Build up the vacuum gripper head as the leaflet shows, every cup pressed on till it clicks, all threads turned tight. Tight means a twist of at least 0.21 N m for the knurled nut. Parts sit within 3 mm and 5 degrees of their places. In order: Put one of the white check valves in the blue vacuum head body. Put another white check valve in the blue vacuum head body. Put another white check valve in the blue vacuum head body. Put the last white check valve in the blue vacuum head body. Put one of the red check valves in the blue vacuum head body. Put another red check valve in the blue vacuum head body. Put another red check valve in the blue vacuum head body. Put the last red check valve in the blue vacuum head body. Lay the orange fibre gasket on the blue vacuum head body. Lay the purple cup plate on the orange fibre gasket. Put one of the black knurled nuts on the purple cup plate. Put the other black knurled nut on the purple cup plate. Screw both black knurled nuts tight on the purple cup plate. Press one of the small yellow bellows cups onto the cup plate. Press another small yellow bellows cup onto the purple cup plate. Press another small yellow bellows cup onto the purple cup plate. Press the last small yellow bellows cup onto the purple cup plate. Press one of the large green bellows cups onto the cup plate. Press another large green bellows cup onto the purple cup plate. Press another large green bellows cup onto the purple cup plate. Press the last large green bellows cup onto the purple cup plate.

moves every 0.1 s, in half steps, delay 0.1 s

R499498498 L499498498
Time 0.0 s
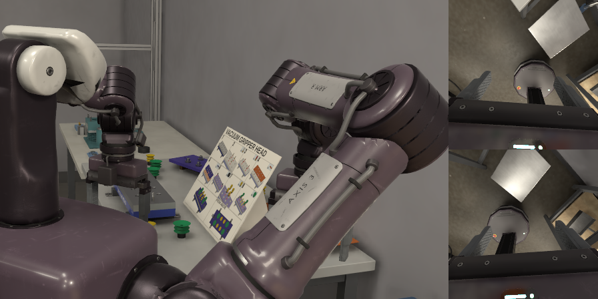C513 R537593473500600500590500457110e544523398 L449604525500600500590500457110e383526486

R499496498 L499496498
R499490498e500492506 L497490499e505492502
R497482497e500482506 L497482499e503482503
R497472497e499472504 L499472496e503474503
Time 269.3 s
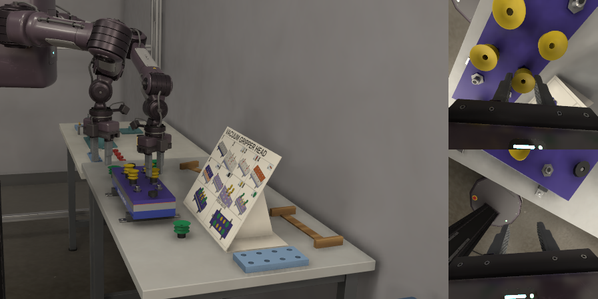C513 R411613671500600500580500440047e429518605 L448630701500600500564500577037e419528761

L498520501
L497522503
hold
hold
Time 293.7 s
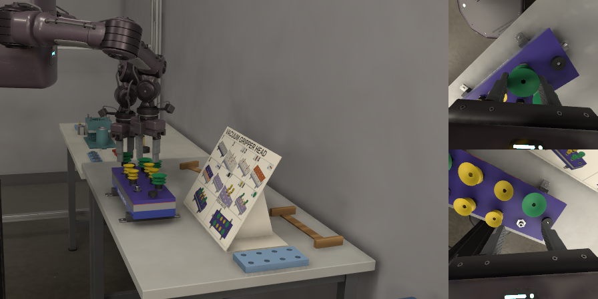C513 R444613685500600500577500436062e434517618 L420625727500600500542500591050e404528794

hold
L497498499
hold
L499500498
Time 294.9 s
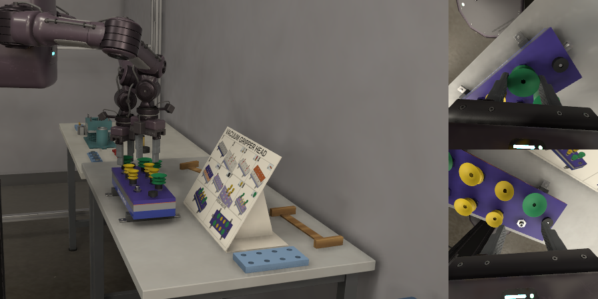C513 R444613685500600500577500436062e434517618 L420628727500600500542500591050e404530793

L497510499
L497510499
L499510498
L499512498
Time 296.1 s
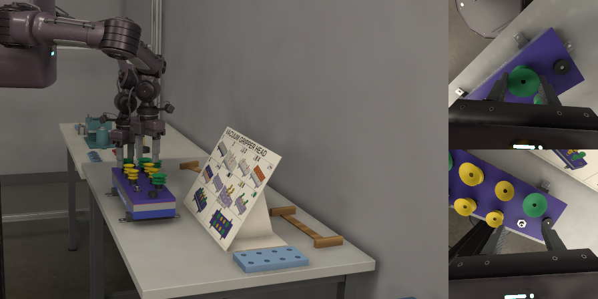C513 R444613685500600500577500436062e434517618 L420630727500600500542500591050e404531793

hold
hold
hold
R501498497 L497494499
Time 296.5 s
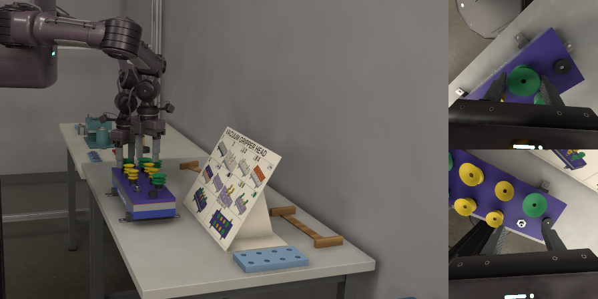C513 R444613685500600500577500436062e434517617 L420630727500600500542500591061e405531792

R520492491 L498470501
R543482483 L499444503e503464509
R561474474 L502444518e501446515
R571468468e500460500 L505458538500500500509e487450528
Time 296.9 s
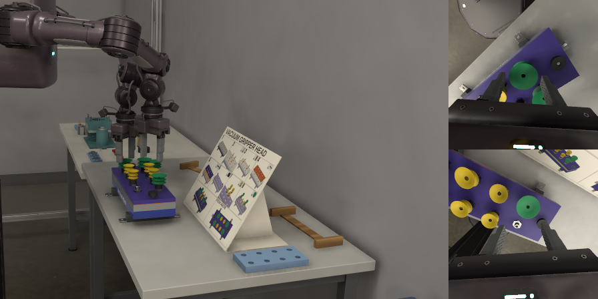C513 R449611683500600500577500436062e433515616 L420623727500600500542500591061e405527794

R575468467e500456506 L512478564e467466544
R577466470 L516496588e450482556
R575468471 L518508598
R571470473e504476522 L518514598
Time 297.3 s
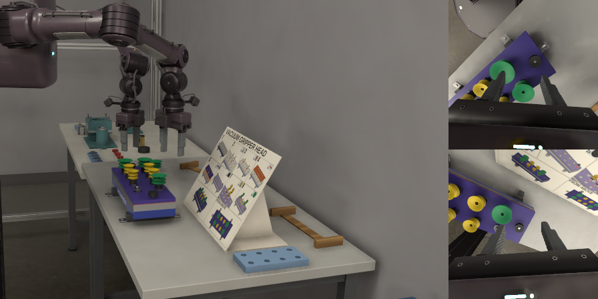C513 R466604676500600500577500436062e433508616 L423618741500600500542500591065e398519803

R563474473e503470527 L518518598
R549476476 L519520595
R525486487 L517522594
R504496494 L516524592e472494516
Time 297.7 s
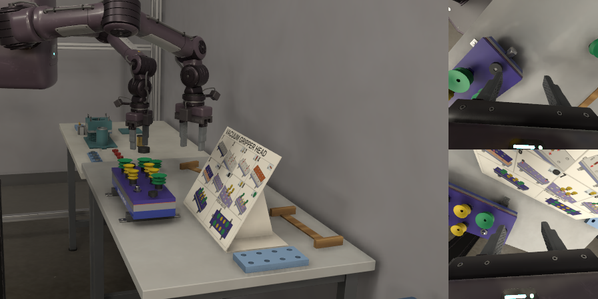C513 R481598671500600500577500436062e433502619 L428622763500600500542500591070e385518813

R497500497 L518524593e477496513
L518524593e482504509
L517526594e487504507
L520526593
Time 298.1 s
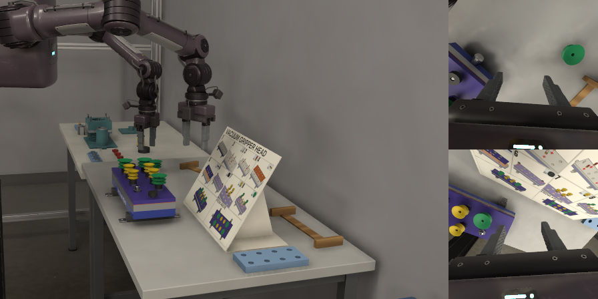C513 R482598670500600500577500436062e433502619 L432628784499600500542500591070e378518817

L520524593
L517526589
L514528574
L509524556
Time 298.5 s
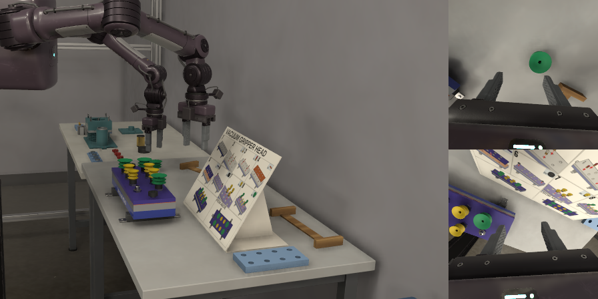C513 R482598671500600500577500436062e433503619 L436634805499600500542501591070e377520817

L504514530
L500502506
hold
hold
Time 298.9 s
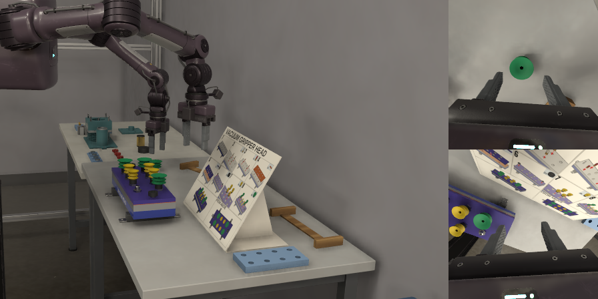C513 R482598671500600500577500436062e433503619 L438638814499600500542501591070e379522816

hold
hold
L497524497
L494550494
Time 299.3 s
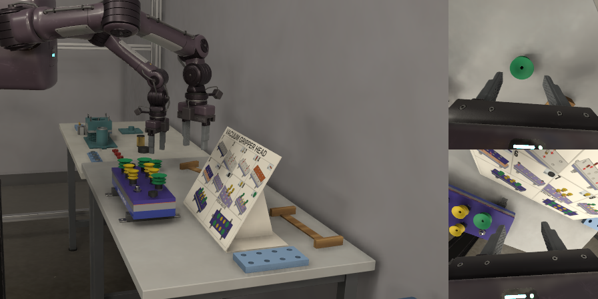C513 R482598670500600500577500436062e433503619 L438638814500600500542500591070e379521816

L494550494
L499538496501500497500
L497534497
L497532497
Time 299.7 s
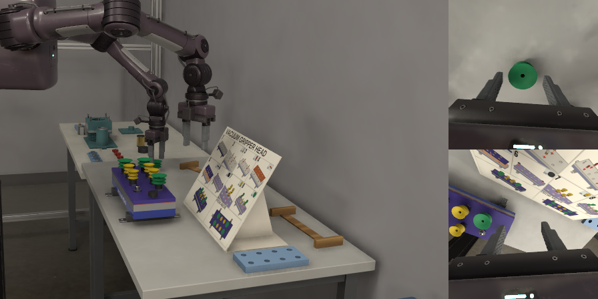C513 R482598671500600500577500436062e433503619 L437648813500600500542500591070e382527814

L497518499
hold
hold
L497496497500500500469
hold
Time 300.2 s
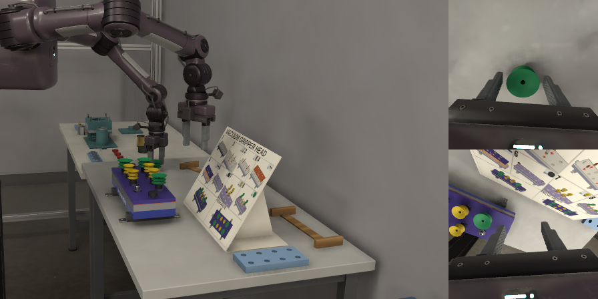C513 R482598670500600500577500436062e433503619 L437653813500600500542500591070e383530812

hold
hold
hold
hold
hold
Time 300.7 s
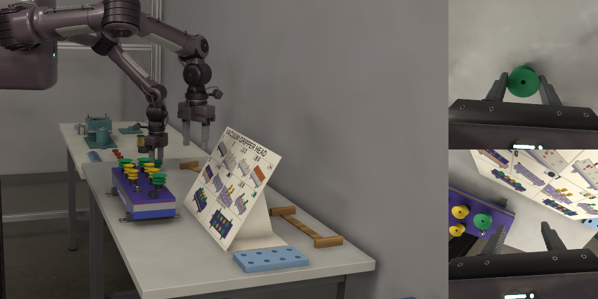C513 R482598670500600500577500436062e433503619 L437653813500600500542500591051e383529812

hold
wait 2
L499474498
L499448496
L498426482
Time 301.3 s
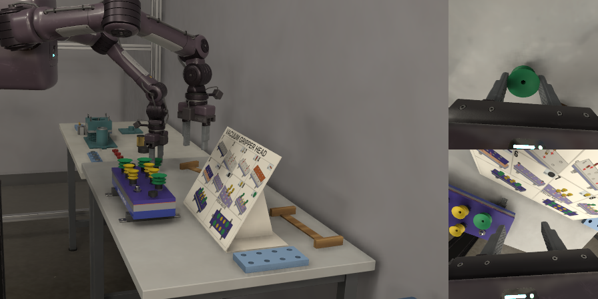C513 R482598671500600500577500436062e433503619 L437649813500600500542500591050e383528813

L495416463
L497420439
L498432418
L498444405e519482493
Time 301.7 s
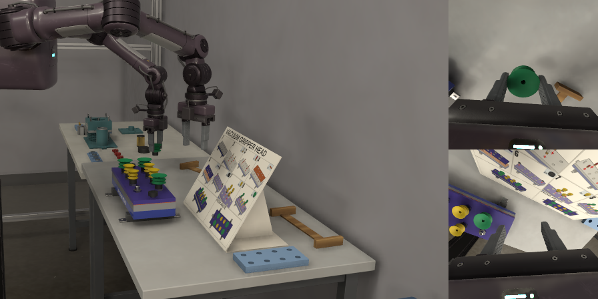C513 R481598671500600500577500436062e433503619 L437632803501600500542499591050e377520817

L498452399e528484488
L497460397e534490482
L496466395e544496476
L496472395e549494472
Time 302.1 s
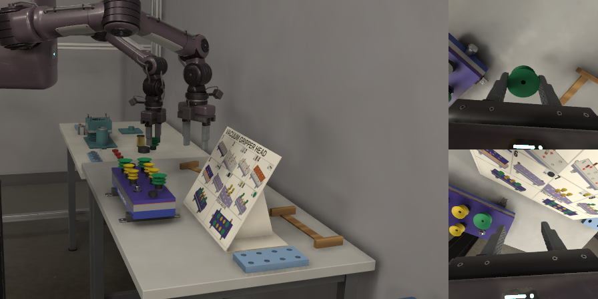C513 R482597670500600500577500436062e433502619 L437622781500600500542499591050e381517815

L496474393
L498472393
L498478393
L498480393
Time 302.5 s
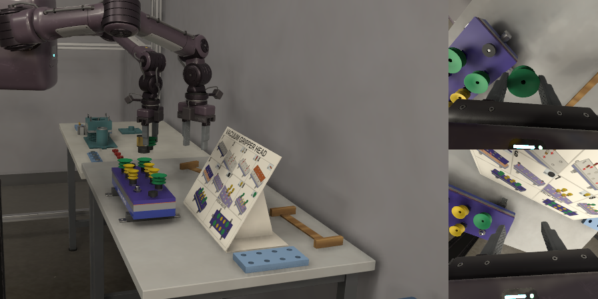C513 R482598670500600500577500436062e433503619 L437617757500600501542499591050e391516809

L497480391
L497482391
L495484391e560496423
L495486391e558482413
